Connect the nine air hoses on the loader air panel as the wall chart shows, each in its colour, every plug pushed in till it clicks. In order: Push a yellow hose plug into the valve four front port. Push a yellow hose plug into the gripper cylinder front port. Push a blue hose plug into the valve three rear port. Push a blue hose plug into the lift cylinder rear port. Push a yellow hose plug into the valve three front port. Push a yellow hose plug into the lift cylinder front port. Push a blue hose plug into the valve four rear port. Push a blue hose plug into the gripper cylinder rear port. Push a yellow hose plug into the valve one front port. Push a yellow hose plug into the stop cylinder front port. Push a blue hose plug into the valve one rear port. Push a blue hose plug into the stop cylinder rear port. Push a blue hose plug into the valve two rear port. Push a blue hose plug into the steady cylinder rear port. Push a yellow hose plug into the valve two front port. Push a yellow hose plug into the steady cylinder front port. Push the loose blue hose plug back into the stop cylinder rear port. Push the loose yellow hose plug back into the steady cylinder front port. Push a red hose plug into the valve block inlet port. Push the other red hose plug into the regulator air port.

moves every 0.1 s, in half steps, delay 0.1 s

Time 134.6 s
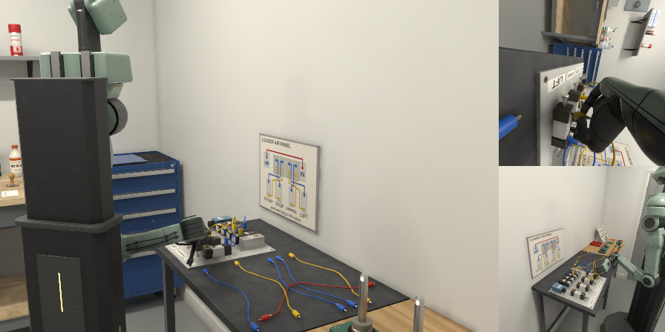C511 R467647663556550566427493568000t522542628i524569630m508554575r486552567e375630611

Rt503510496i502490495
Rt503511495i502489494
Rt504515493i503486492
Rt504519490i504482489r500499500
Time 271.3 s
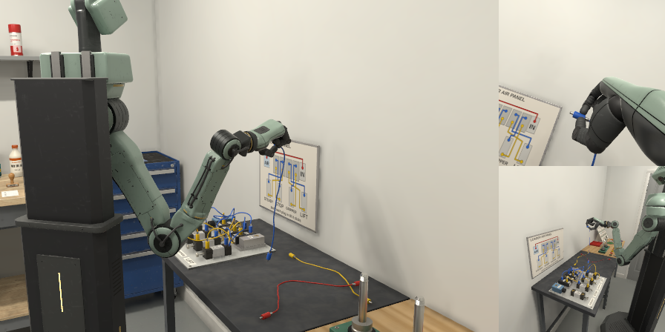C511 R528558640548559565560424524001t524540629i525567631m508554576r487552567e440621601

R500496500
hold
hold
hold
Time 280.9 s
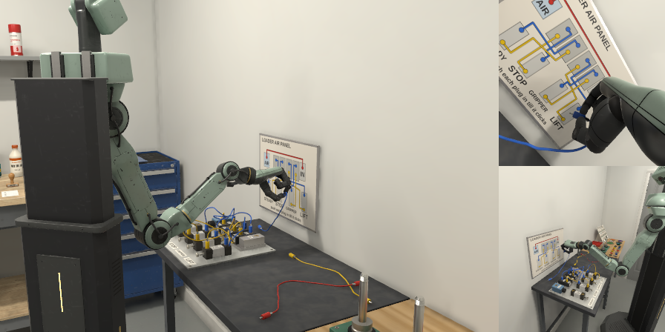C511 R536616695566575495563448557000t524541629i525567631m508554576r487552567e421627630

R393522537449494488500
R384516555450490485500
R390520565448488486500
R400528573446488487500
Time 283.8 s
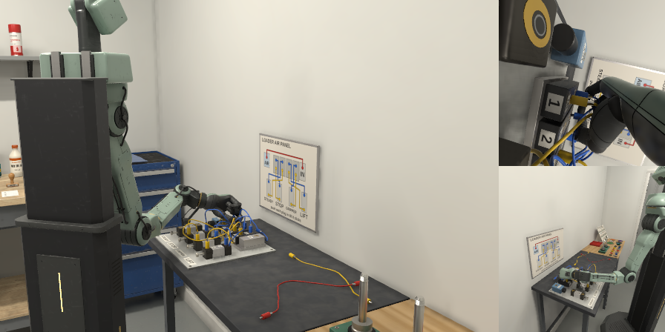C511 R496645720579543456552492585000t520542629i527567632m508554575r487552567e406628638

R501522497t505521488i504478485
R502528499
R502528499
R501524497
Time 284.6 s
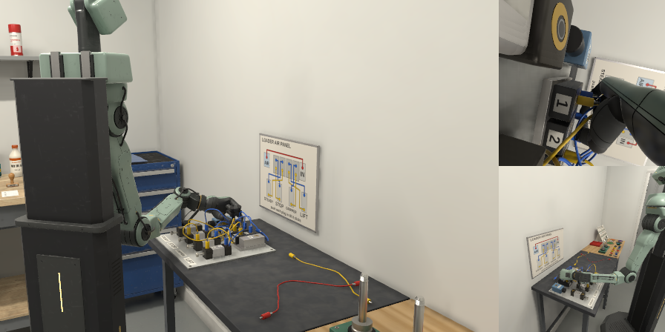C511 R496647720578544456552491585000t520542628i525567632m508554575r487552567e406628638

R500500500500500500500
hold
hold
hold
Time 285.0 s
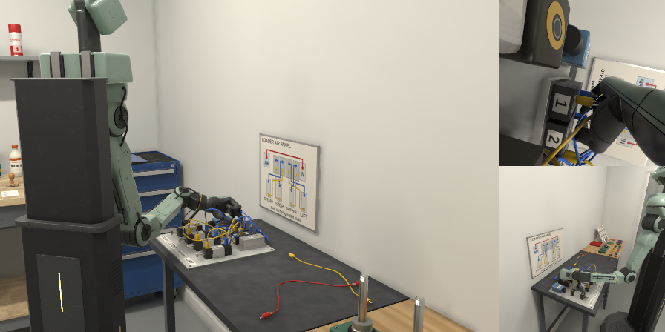C511 R496647720578544456552491585000t520542629i525567632m508554575r487552567e406628638

hold
Rt504516491i503484488m500500502r500499502
Rt503505497i500497495m500499507r500497507
Rt502494501i498509498m500499512r500499508
Rt502492502i498512499m500499511r500498510
Rt502490502i498512500m500500508
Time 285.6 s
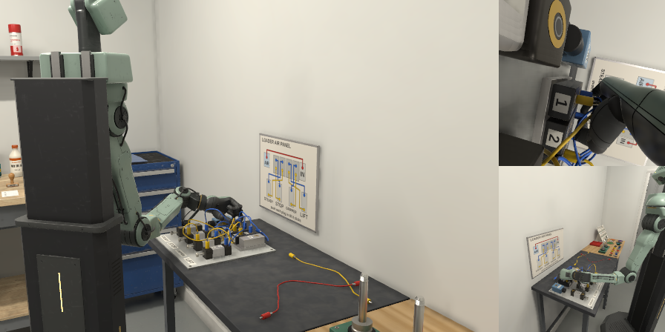C511 R495647720578544456552491585006t522538629i524574630m508552586r487550576e406628638

Rt501493500i499506500
Rt501495499i500501500m500501503
hold
hold
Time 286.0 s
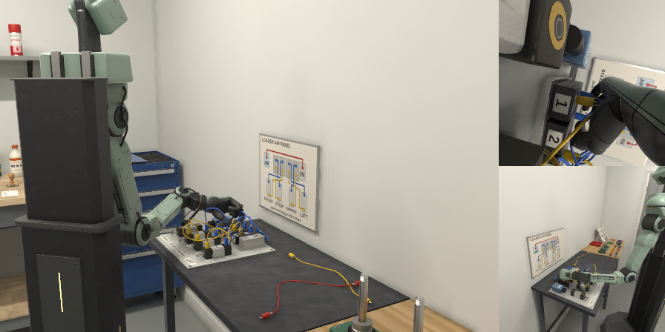C511 R496647720578544456552491585015t523532628i523579630m508553591r487548579e406628638

Rt500499500i500499500
R500500500
R497498499497500499500t500501500m499500500
R490492503m499500499
R486484507
R485468510t500501500
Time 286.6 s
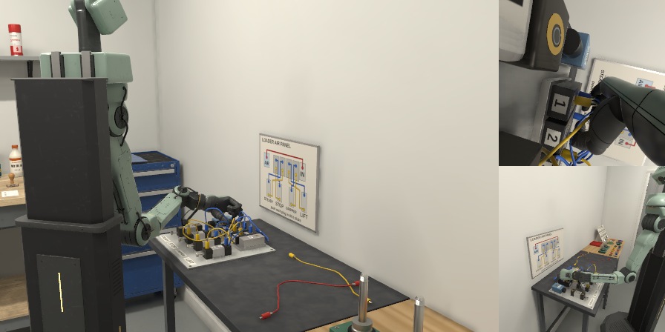C511 R494645720579543456552492585014t523533628i523579630m507553590r487548579e405628638

R485450510m500500499
R495436507511502503500
R512426505523502511500m501500500
R530422505541502519500
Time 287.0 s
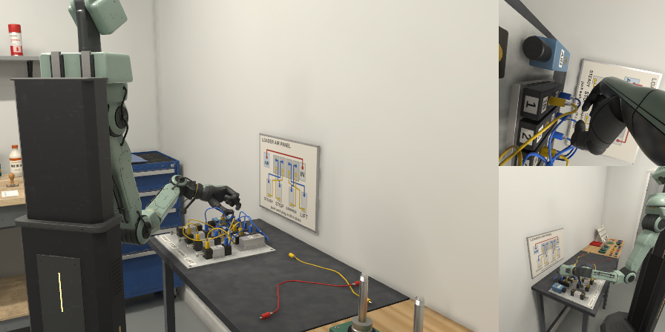C511 R492634722577548458553488584013t523534628i523579630m507553590r487548579e406627640

R544420507558504526500
R551432508568504533500
R554452509568504537500
R551486508561504541500
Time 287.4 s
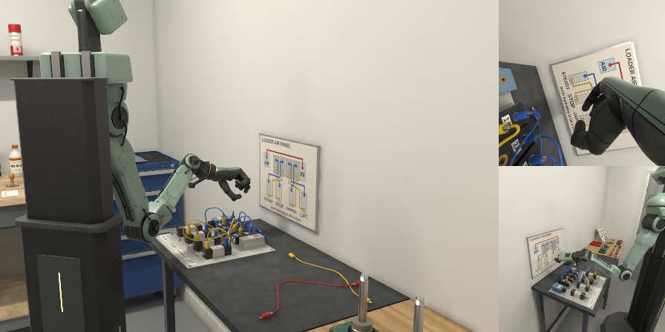C511 R503619726559580490562463569013t523534628i523579630m508553590r487548579e415625643

R547522508553504547500
R544554507545504553500
R542578508541506558500
R539588507538510561500
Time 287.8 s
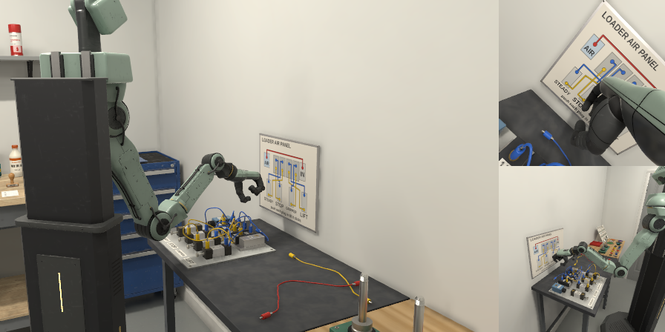C511 R511630729523595520579470553013t523534628i523579630m508553590r487548579e424623641

R537588506537512564500
R530586505531512556500
R521582503523510545500
R512574501512506528500
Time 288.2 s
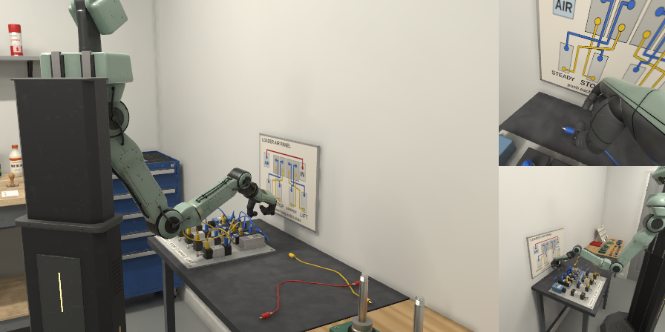C511 R516648731485589542591496541013t523534628i523579630m508553590r487548579e433620639

R504564500505504511500
R500550500502502504500
R497534499
R497516499
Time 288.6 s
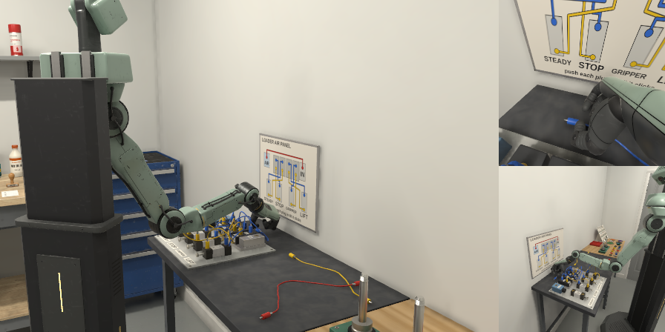C511 R517659731480587545592500540013t523534628i523579630m508553590r487548579e434620638

hold
hold
R496508509500490500500
R490518516500480500500
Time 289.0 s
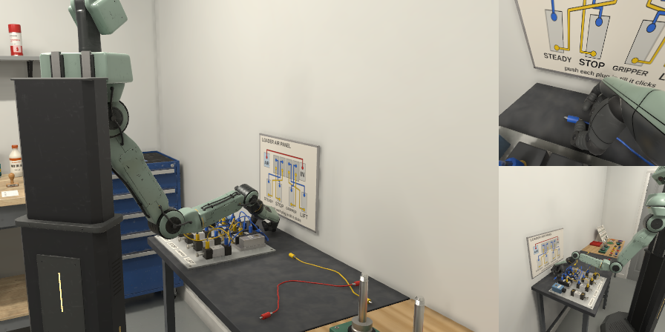C511 R516660732479587544590500543013t523534628i523579630m508553590r487548579e434620639

R492520515500482500500
R494520510500488500500
R497510504
hold
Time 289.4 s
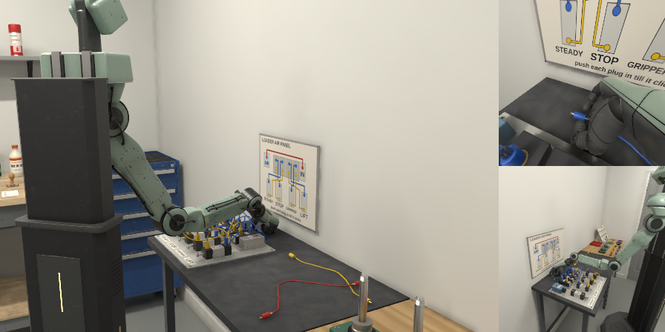C511 R515664734475587542586500552013t523534628i523579630m508553590r487548579e436619640

R499500498500500500500
hold
Rt499501500i500499500
R501504502500498500500
R501508502t500505499i501495499m500500497r500500498
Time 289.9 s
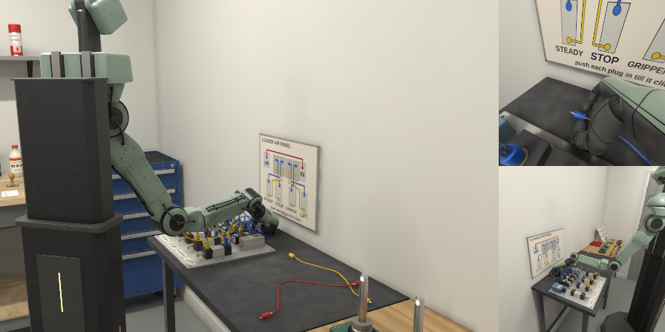C511 R515664734475587542586500552013t523534628i523579630m508553590r487548579e436619640

Rt501509497i502491497m500499496r500500496
R498506501t501514495i502487494
Rt501512496i502489495m500500496r500500496
Rt500508498i501493498m500500496r500500497
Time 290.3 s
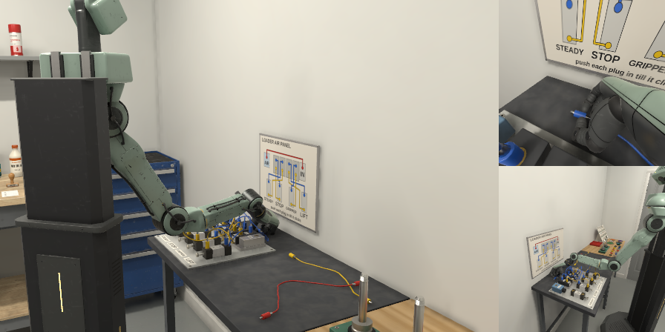C511 R515665734475587541585500552000t523542626i525570627m508552586r487549576e437619640

Rt500508497i501493497m500500496r500500497
R500500500t500508496i501492496m500500496r500501497
R500492500t501511495i502489495m500500496r500501497
R500480500t501509496i502490496m500500496r500501497
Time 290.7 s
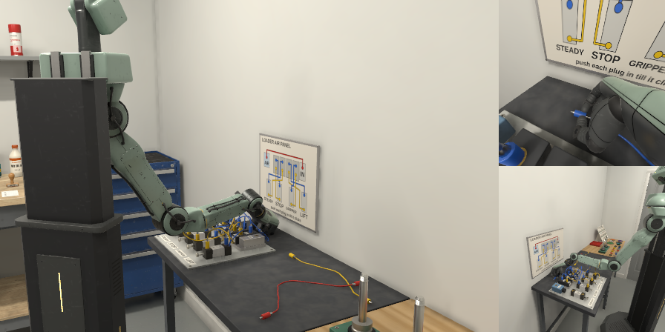C511 R515665734475587541585500552000t523543626i524571628m508552581r487549572e437619640

R500464500t500505499i501494499m500500497r500501497
R499452498t500503499i501496499m500501497
R500458500r500501498
R500472500t501505498i501495497m500502499r500502499
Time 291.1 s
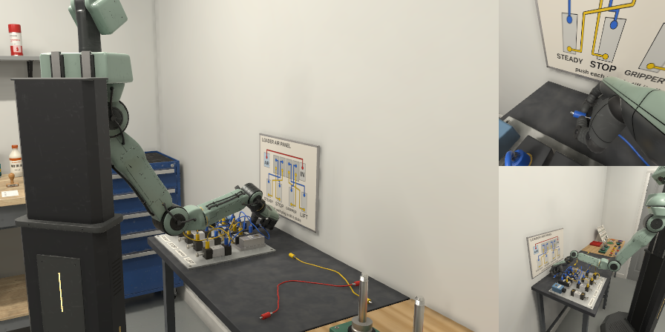C511 R515657734475587541585500552000t523543627i525570630m508553577r487550569e437618640

Rt500504499i500496498m500501499
R500496500t501505499i501494498
hold
Rt501506498
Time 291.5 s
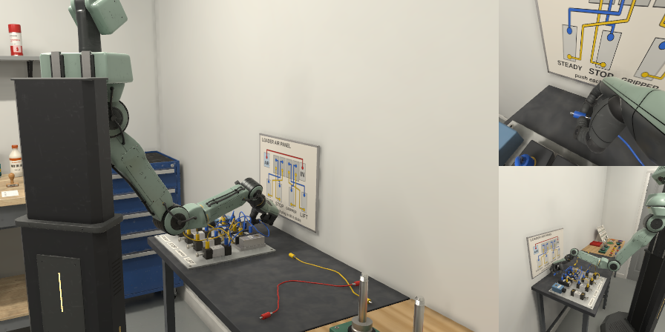C511 R515654734475587541585500552000t522543628i525570630m508554575r487552567e437618641

R498498501499498498500
R493480499495496489500
R484458499491494478500
R473432500485492465500t501507497i500493497
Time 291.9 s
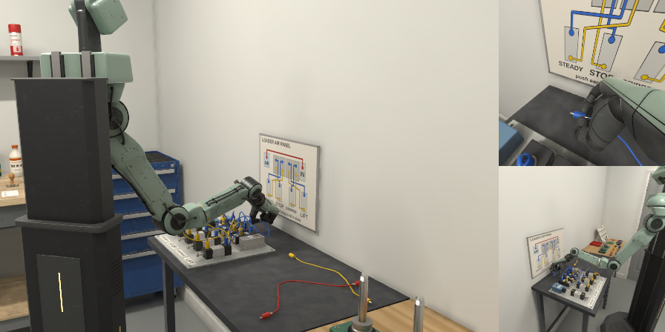C511 R514651734479590538584496554000t522543628i525570630m508554575r487552567e435619641

R466410499479492455500t501509496i501491496
R457394499474494448500t502511495i502490495
R446384500470498446500t502512494i502489494
R430396500469500448500t502514493i502487493
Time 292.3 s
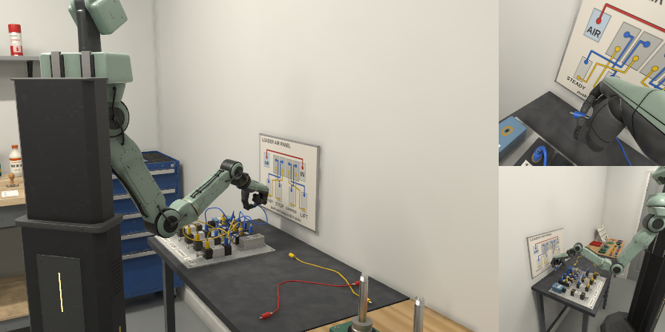C511 R507630733512597522576477560000t523543628i525570630m508554575r487552568e426621644

R413420497467502456500
R398448498464502464500t502515493
R386476497462502470500
R384500496460502473500i503486492
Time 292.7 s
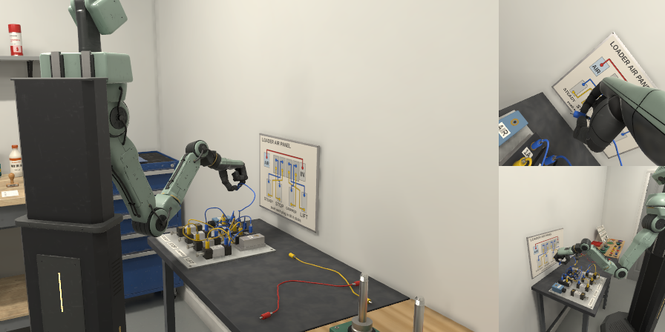C511 R488614731543590499568469566000t523544628i524570631m508554575r487552567e413623648

R389520498454504476500
R395532497450506476500
R408546500445506476500
R422562501443508475500
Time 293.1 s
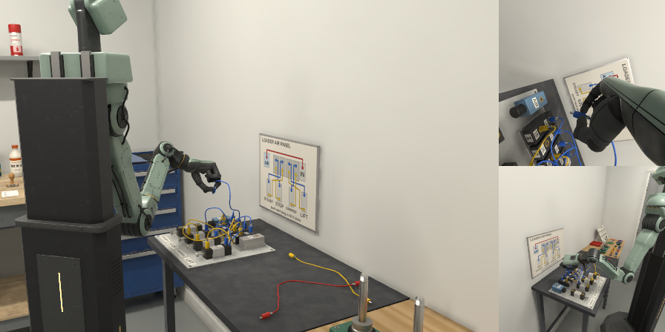C511 R465618729558575468565480573000t523544628i525570631m508554575r487552568e401624651

R437570500448508477500
R457572499462506483500
R476570501477504489500
R491562500489502497500
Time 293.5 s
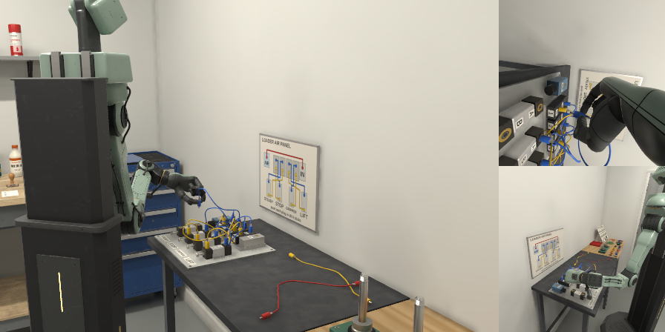C511 R453632728566549443567495574000t523544628i525570631m508554575r487552568e395623653

R499550498
R502536499
R500520500t502513493i502487492
R500508500t502508496i501491495r500500499
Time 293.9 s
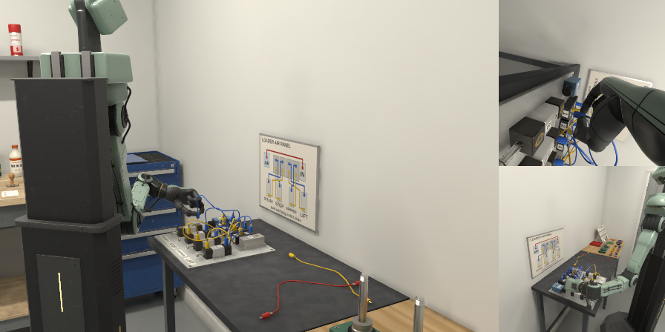C511 R453642728566547441568496574000t523544628i525570631m508554575r487552568e395623652

Rt501506497i500493496
hold
hold
R498504501502500499500r500500501
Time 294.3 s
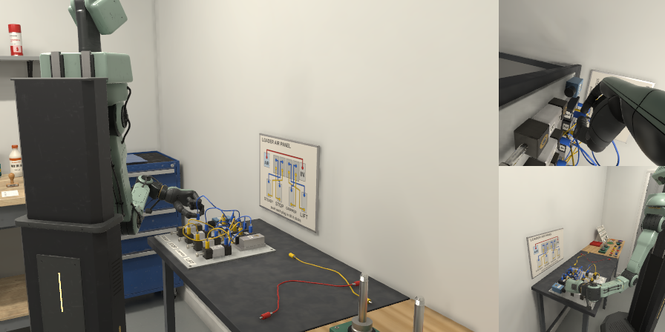C511 R453643728566547442568496574000t523543628i524570631m508554575r487552567e395623652

R498510501503500496500
R498514501503500496500
R498516501
R500514500
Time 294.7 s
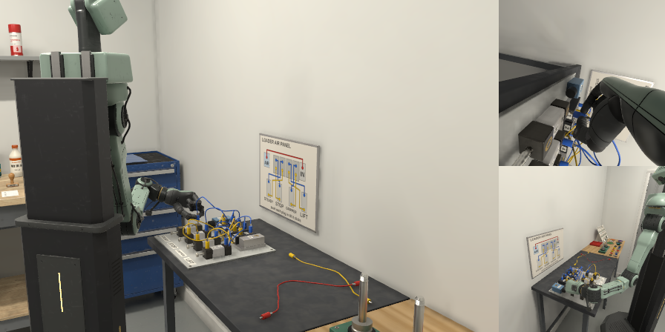C511 R453645728567547442568494573000t523543628i524570630m508554575r487552568e395624651

R500510500
Rt502508497
R500506500t502509496i501491496
Rt503510495i502490495
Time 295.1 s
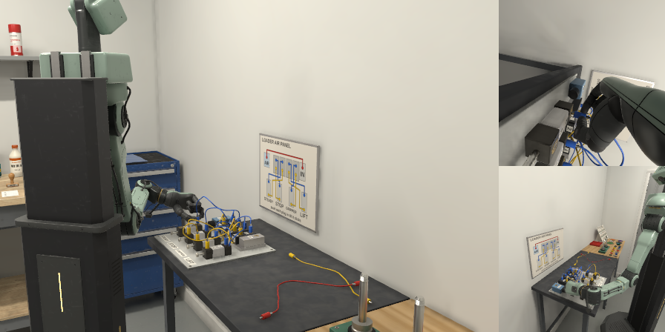C511 R452646728567547443568493573000t522543628i524570630m508554575r487552568e395623651

Rt503512494i502489494
Rt503513494i502487493
Rt503517492i503484491m500500501
R501510497t504519490i504482489
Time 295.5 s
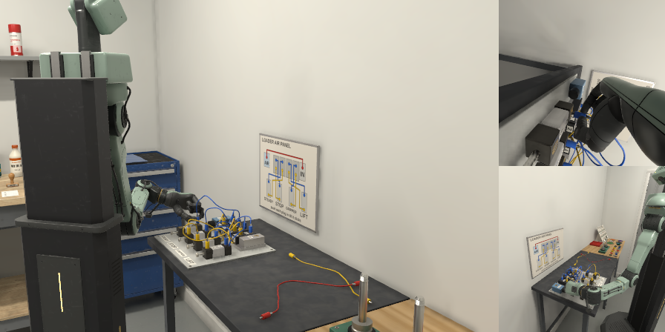C511 R452647728567547443567493573000t522543628i524570630m508554575r487552568e395623651

R501516497t504519489i504481488
R500524496i501480487
R501526497
R503524496
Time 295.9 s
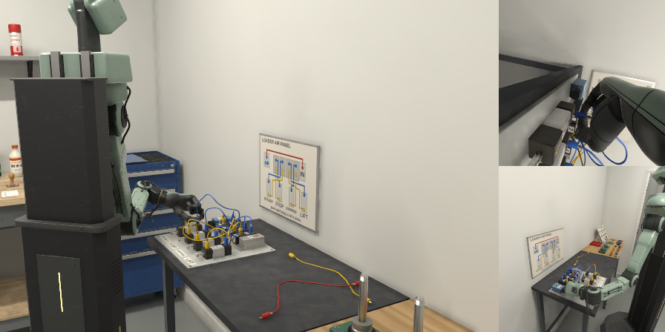C511 R452648728567547443568493573000t520544628i524570631m508554576r487552568e395624651

Rt504519490i504481489
R501508497
R501502497
R501500497
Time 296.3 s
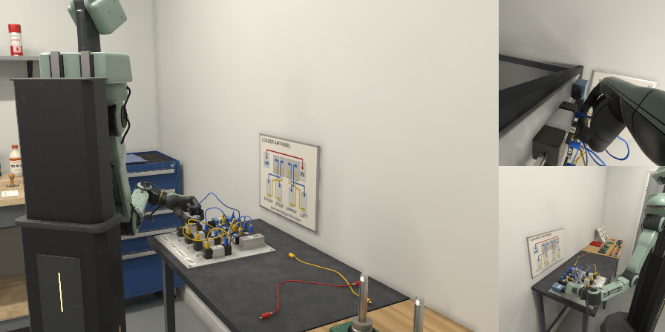C511 R452649728567548443568493573000t520544628i524570631m508554576r487552568e395624651

hold
hold
hold
hold
